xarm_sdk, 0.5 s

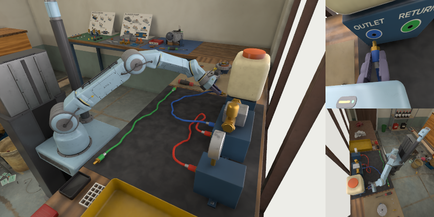R 630 528 918, 81 3 -58, 3 -100 -1, 16. Base. Camera 787 -388 1405, -40 73 -55, 88 47 -1
arm.set_servo_cartesian([629.7, 528.4, 917.8, -178.8, -54.5, 0.9])
arm.set_gripper_position(191)
base.move(0.0, 0.0, 0.0)

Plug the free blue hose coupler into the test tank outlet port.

arm.set_servo_cartesian([652.0, 527.8, 916.8, -178.8, -54.5, 0.5])
arm.set_gripper_position(0)
base.move(0.0, -0.1, 0.0)
